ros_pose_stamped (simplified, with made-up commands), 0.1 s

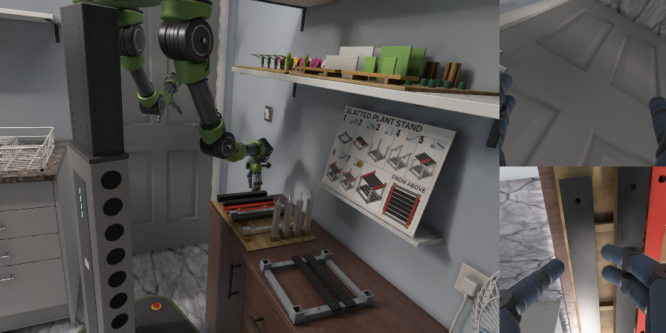R 596 -33 873, 0 0 -100, -33 -95 0, 36, tips 0 -27 146, 12 26 147, -12 26 147. L 531 686 1110, 33 34 -88, -94 6 -33, 126, tips 0 75 145, 12 -74 147, -12 -74 147. Base. Camera -440 -1066 1471, 66 68 -32, 73 -67 8
right_pose: {position: {x: 0.5961, y: -0.0332, z: 0.8731}, orientation: {x: -0.986, y: 0.166, z: -0.002, w: 0.000}}
right_gripper: {position: 0.0357}
right_thumb: {thumb_x: 0.0000, thumb_y: -0.0269, thumb_z: 0.1455}
right_index: {index_x: 0.0115, index_y: 0.0259, index_z: 0.1465}
right_middle: {middle_x: -0.0115, middle_y: 0.0260, middle_z: 0.1468}
left_pose: {position: {x: 0.5314, y: 0.6861, z: 1.1102}, orientation: {x: -0.685, y: 0.686, z: 0.004, w: 0.247}}
left_gripper: {position: 0.1261}
left_thumb: {thumb_x: 0.0000, thumb_y: 0.0752, thumb_z: 0.1454}
left_index: {index_x: 0.0115, index_y: -0.0741, index_z: 0.1465}
left_middle: {middle_x: -0.0115, middle_y: -0.0741, middle_z: 0.1465}
base: {forward: 0.0000, left: 0.0000, turn_left: 0.000}

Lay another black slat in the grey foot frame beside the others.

right_pose: {position: {x: 0.5967, y: -0.0335, z: 0.8672}, orientation: {x: -0.986, y: 0.166, z: -0.002, w: 0.000}}
right_gripper: {position: 0.0355}
right_thumb: {thumb_x: 0.0000, thumb_y: -0.0268, thumb_z: 0.1456}
right_index: {index_x: 0.0115, index_y: 0.0255, index_z: 0.1464}
right_middle: {middle_x: -0.0115, middle_y: 0.0252, middle_z: 0.1467}
left_pose: {position: {x: 0.5315, y: 0.6861, z: 1.1103}, orientation: {x: -0.685, y: 0.686, z: 0.004, w: 0.248}}
